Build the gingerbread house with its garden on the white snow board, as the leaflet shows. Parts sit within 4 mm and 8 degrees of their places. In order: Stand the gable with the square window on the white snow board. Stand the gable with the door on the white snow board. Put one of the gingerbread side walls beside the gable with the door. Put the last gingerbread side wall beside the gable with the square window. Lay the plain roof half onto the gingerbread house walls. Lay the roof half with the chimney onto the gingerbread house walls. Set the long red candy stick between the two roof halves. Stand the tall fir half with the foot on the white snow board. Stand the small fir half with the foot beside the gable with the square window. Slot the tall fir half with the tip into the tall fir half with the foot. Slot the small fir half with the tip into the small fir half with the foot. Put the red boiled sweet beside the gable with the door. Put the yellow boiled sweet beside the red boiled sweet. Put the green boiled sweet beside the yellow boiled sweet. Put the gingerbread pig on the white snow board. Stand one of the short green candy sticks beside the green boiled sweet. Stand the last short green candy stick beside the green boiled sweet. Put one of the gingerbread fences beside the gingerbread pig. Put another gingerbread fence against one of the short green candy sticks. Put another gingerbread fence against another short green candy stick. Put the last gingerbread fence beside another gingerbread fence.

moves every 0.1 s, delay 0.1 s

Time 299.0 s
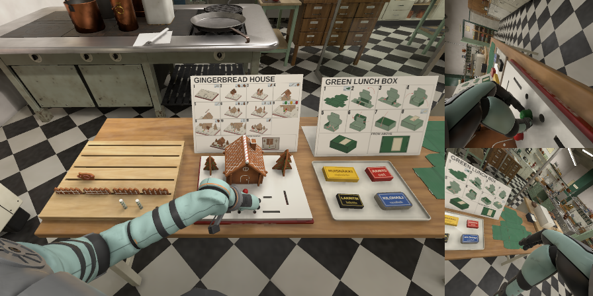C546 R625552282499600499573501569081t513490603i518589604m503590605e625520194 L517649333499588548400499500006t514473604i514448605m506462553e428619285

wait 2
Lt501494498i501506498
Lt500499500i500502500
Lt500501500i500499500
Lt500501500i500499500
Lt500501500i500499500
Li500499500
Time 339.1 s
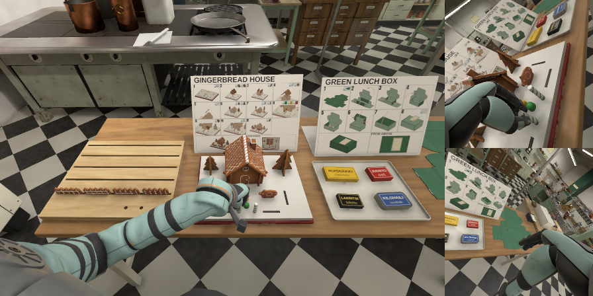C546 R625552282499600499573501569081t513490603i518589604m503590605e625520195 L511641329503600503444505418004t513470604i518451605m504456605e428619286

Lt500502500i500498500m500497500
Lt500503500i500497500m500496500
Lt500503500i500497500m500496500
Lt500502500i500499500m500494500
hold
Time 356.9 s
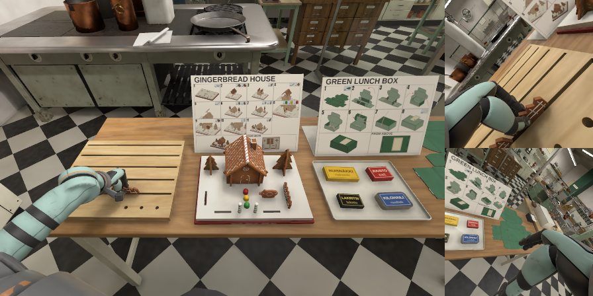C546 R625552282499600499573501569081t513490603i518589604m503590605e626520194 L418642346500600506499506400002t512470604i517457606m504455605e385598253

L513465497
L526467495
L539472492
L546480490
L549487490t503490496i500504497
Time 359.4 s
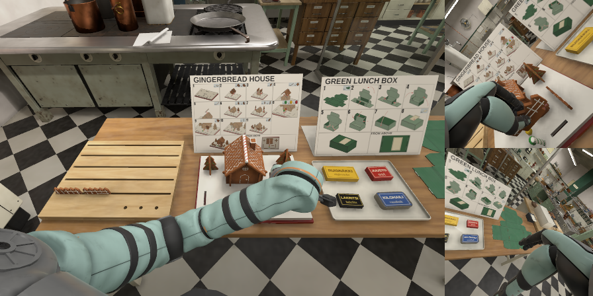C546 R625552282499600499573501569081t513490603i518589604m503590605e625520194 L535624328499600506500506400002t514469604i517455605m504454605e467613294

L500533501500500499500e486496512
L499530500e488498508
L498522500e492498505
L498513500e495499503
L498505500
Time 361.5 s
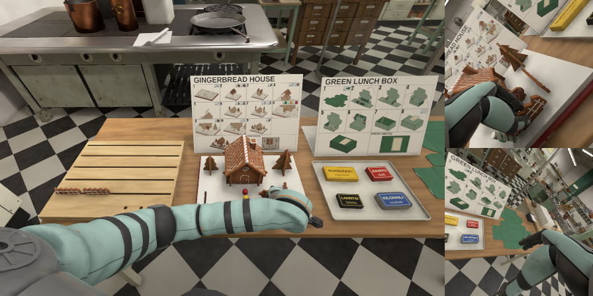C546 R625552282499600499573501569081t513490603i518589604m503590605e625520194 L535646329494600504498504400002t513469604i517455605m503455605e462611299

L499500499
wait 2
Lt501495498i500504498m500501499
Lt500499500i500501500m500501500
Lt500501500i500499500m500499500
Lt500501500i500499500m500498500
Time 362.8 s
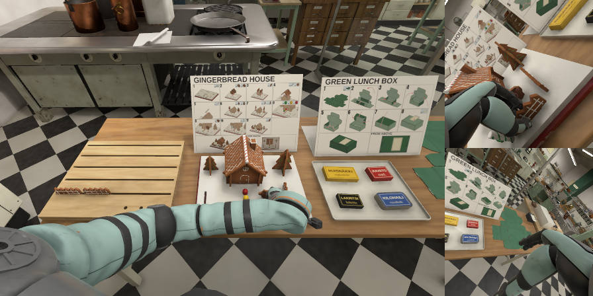C546 R625552282499600499573501569081t513490603i518589604m503590605e625520194 L535647329495600504498504400012t512473604i518449605m503449605e462611299

Li500499500
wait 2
L498485500t500504500i500496500m500496500
L498472500e504499500
L494467500e503500499
L486467501499500500500e499504495
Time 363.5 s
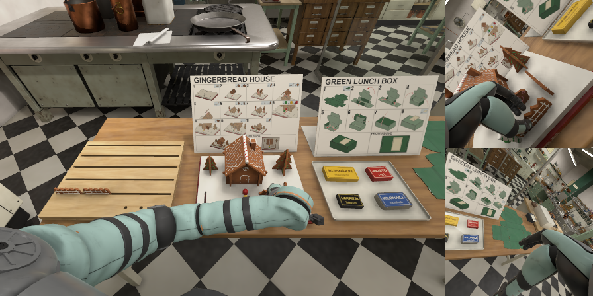C546 R625552282499600499573501569081t513490603i518589604m503590605e625520194 L535639329495600504498504400019t512476604i518445605m504445605e463611298

L471473503497499500500e488508493
L458481505496499501500e477511492
L451490506496500501500e468510493
L448497507496500501500e461508494
L447501507496500501500e458504495
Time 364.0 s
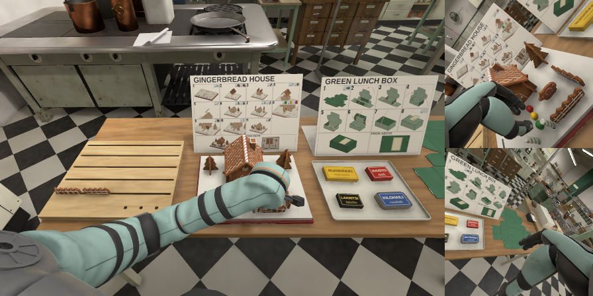C546 R625552282499600499573501569081t513490603i518589604m503590605e625520194 L516629331495600498498498400020t512477604i518444605m504444605e448616294

L448503507496499501500e456501495
L448503506496499500500e454497495
L448503506496500500500e452493494
L448503507496500501500e452490493
L448502507497500501500e452486491
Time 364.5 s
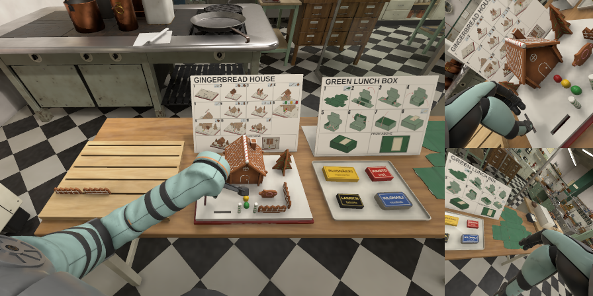C546 R625552282499600499573501569081t513490603i518589604m503590605e625520194 L487631335495599491498490400020t512477604i518444605m504444605e422614291

L448502506498500500500e452484488
L448502506498499500500
L449502506
L449502506499500500500
L449503505500500500500
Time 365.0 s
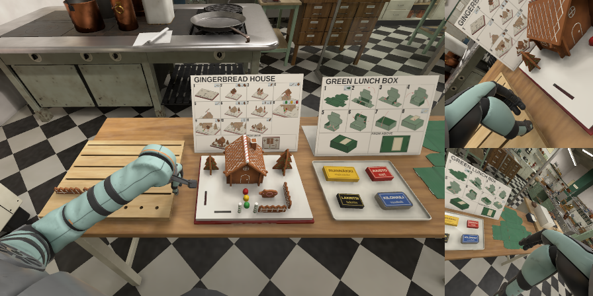C546 R625552282499600499573501569081t513490603i518589604m503590605e626520194 L459632338496599487499487401020t512477604i518444605m504444605e397603281

L449502505501500499500
L449502505502500499500
L449502505503500500500
L449502505505499500500
L449502505506499499500e487490467
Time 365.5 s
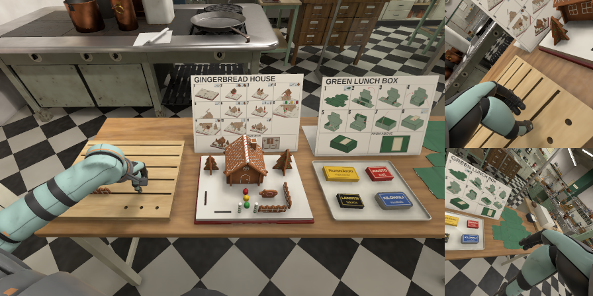C546 R625552282499600499573501569081t513490603i518589604m503590605e626520194 L431634342497599490498490401020t512477604i518444605m504444605e382592265

L449502505506500499500e491492469
L450502504507500499500
L450503504507500499500
L453504504506499499500
L463507504505499500500
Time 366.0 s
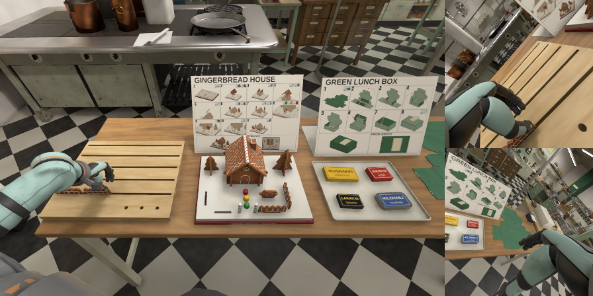C546 R625552282499600499573501569081t513490603i518589604m503590605e626520195 L403636345500600501498501400020t512477604i518444605m504444605e378588251

L475512502504500500500
L487516501
L497517500
L501516500
L501514499
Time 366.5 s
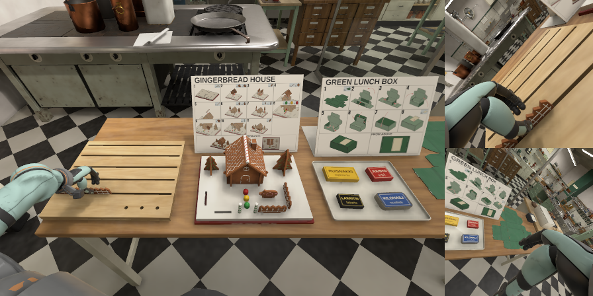C546 R625552282499600499573501569081t513490603i518589604m503590605e626520195 L394645346501600506499506400020t512477604i518444605m504444605e380591249

L500507499
hold
hold
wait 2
L501499500
L502499500
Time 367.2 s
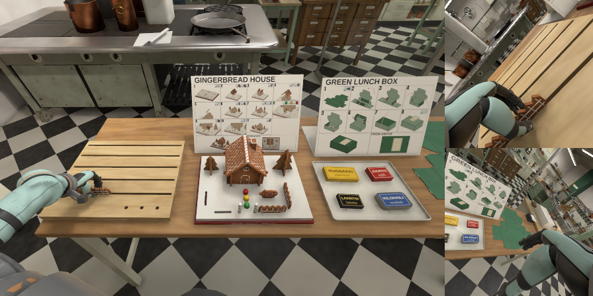C546 R625552282499600499573501569081t513490603i518589604m503590605e626520195 L394648346500600506499506400020t512477604i518444605m504444605e381592249

hold
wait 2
Lt500495500i500504500m500504500
hold
Li500505500m500505500
Lt500496500i500505500m500505500
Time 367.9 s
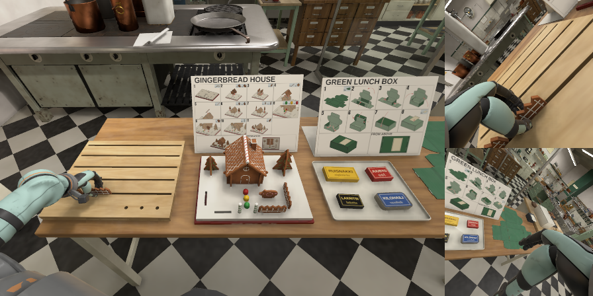C546 R625552282499600499573501569081t513490603i518589604m503590605e626520195 L394648346500600506499506400013t513473604i518448605m504448605e381592249

Lt500496500i500505500m500505500
Li500505500m500505500
Lt500496500i500505500m500505500
Lt500501500i500506500m500505500
Lt500497499i500502499m500500499
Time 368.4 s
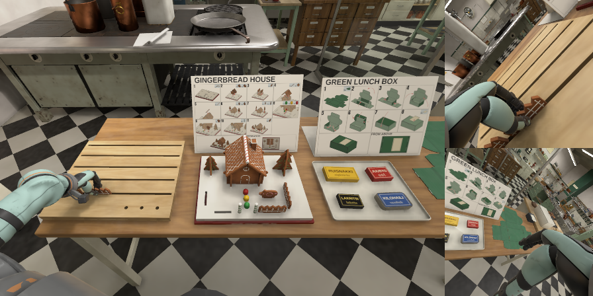C546 R625552282499600499573501569081t513490603i518589604m503590605e626520195 L394648346500600506499506400004t513470605i518454606m504454606e381592249

Lt501492497i500504497m500501498
Lt501488496i499506496m500502498
hold
Lt501489497m500503499
Li500507498
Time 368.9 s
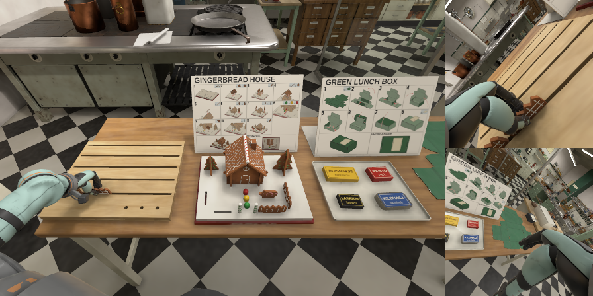C546 R625552282499600499573501569081t513490603i518589604m503590605e626520195 L394648346500600506499506400002t513468604i517454605m503454605e381592249

Lm500504499
Li500508497
hold
L500493500
L500482499
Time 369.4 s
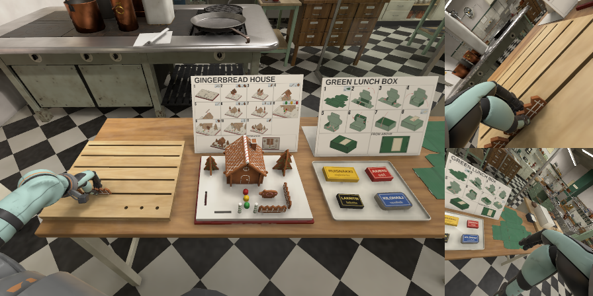C546 R625552282499600499573501569081t513490603i518589604m503590605e626520195 L394647346500600506499506400002t513468604i518455605m503454606e381592249

L505477498499500500500
L514479498498500500500
L526485496497500501500
L538491494496500501500e504508508
L546493493495500500500e507512513
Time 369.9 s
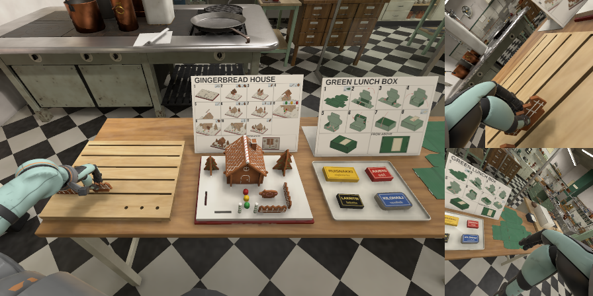C546 R625552282500600499573501569081t513490603i518589604m503590605e626520195 L403638345499600502499502400002t513468604i518455605m503454606e380590251

L549494492495500500500
L549494492495500501500
L549494492495500501500
L548494492496500500500
L548494492496500500500
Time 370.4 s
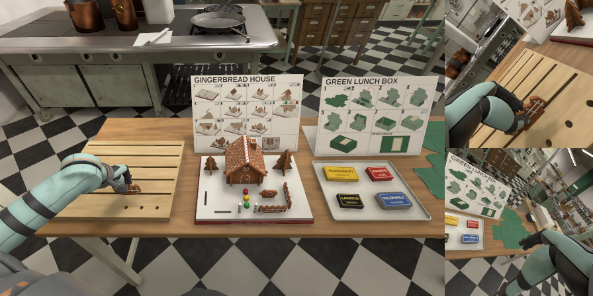C546 R625552282500600499573501569081t513490603i518589604m503590605e626520195 L430636340498600494500494400002t513468604i518455605m503454606e385597263

L549494492496500500500
L549494491497500500500
L548494491
L548494491
L548494491
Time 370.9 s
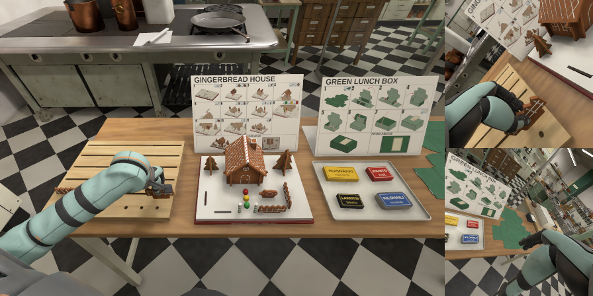C546 R625552282500600499573501569081t513490603i518589604m503590605e626520194 L456633336497599489500489401002t513468604i518455605m503454606e400607278

L548494491501500499500
L548495490504500499500
L548495490507500498500
L546497490508500498500
L542501490508500498500
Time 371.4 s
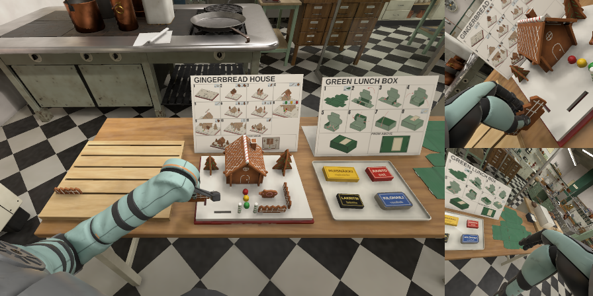C546 R625552282499600499573501569081t513490603i518589604m503590605e625520194 L484631331498600497500497400002t513468604i518455605m503454606e423618284

L535508492507500498500m501505497
L524515494505500498500e510500505
L513517496e501498505
L504513498501500499500e496497503
L499508499
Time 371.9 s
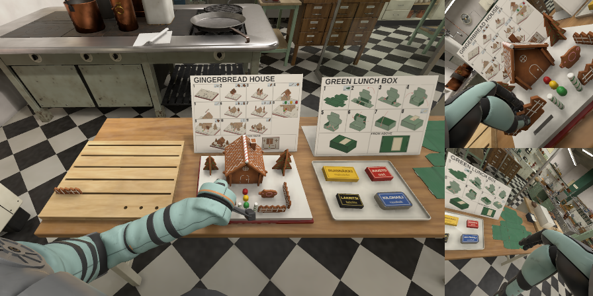C546 R625552282499600499573501569081t513490603i518589604m503590605e625520194 L498638328500600506501506400002t513469604i518455605m504454605e428619286

hold
hold
L499499500
Lt502489496m500503498
hold
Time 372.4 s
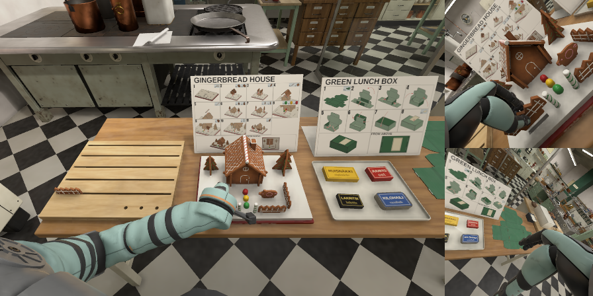C546 R625552282499600499573501569081t513490603i518589604m503590605e625520194 L498640329501600506501506400002t513469604i518455605m504454605e428618286

hold
L498498499
hold
L498499499
hold
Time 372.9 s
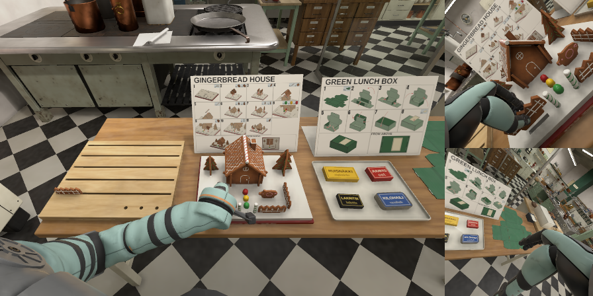C546 R625552282499600499573501569081t513490603i518589604m503590605e625520194 L498640329501600506501506400002t513468604i518454605m504454605e428618286

hold
hold
L499501500498500501500
L499503500496500503500
L499504500496499503500
L499504500497499502500
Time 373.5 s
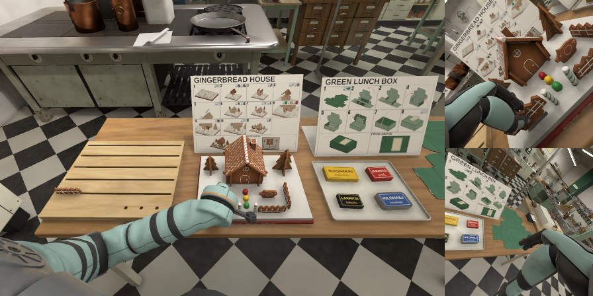C546 R625552282499600499573501569081t513490603i518589604m503590605e625520194 L498641329497600502501502400002t513468604i518454605m504454605e430619286

L499504499498500501500
L499504499
L499504500
L498504500
L498504500
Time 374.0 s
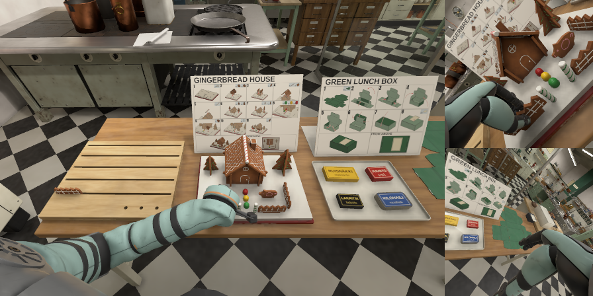C546 R625552282499600499573501569081t513490603i518589604m503590605e625520194 L498644329496600500501500400002t513468604i518454605m504454605e430619286

L499505499
L499504499
L499503499
hold
hold
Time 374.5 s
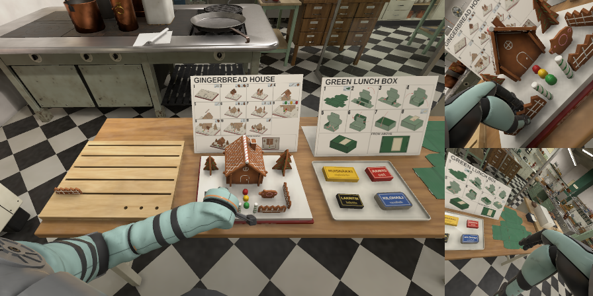C546 R625552282499600499573501569081t513490603i518589604m503590605e625520194 L498647329496600500501500400002t513468604i518454605m504454605e429619286

L499499500t501491497i499506498m500503499
Lt500496499i499503499m500501500
Lt500501500i500499500m500499500
hold
Lt500502500i500498500m500498500
Lt500502500i500498500m500497500
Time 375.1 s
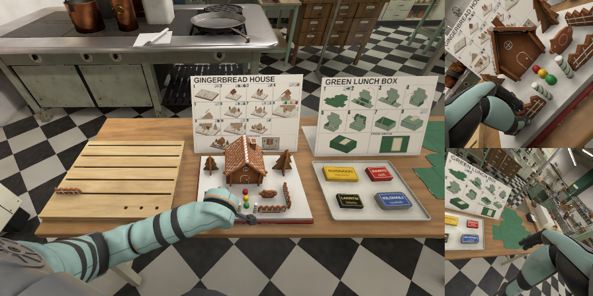C546 R625552282499600499573501569081t513490603i518589604m503590605e625520194 L498647329496600500501500400005t513470605i518453606m504452605e429619286

Lt500503500i500497500m500496500
Li500496500
hold
hold
hold
hold
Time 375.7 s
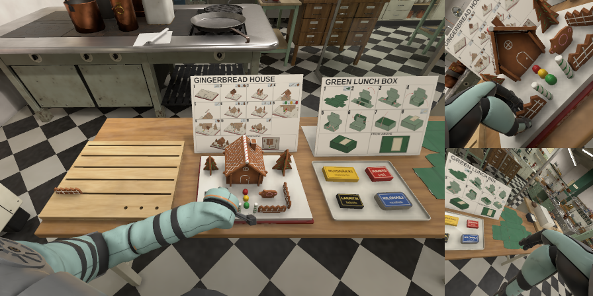C546 R625552282499600499573501569081t513490603i518589604m503590605e625520194 L498647329496600500501500400012t513473604i518448606m504448605e429619286

L499486499t500504500i500496500m500496500
L497474500499500500500e508503499
L489475501498500501500e501501499
L478483503497500501500e491499497
L463491505495500500500e475495496
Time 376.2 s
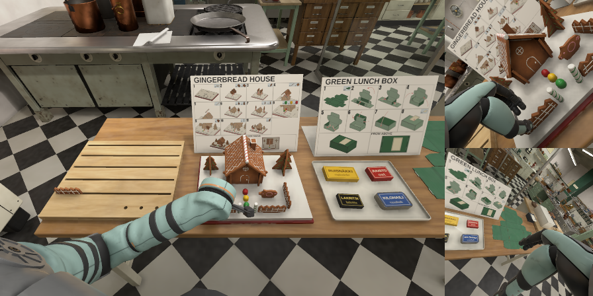C546 R625552282499600499573501569081t513490603i518589604m503590605e625520194 L493638329496600497501497400020t513477604i518444606m504445605e428619285

L452497507493500501500e462490495
L447498508493500501500e457484495
L446498508495500500500
L446499508496500500500
L446499507497500501500
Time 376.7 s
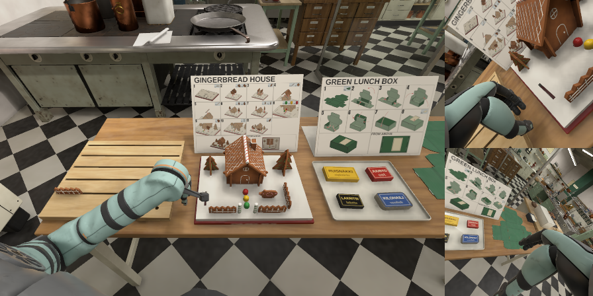C546 R625552282499600499573501569081t513490603i518589604m503590605e626520194 L465637333496599486501486401020t513477604i518444606m504444605e404610280

L446499507
L447498507500500500500
L447498507
L446499506501500500500
L446499506502500499500e478480471
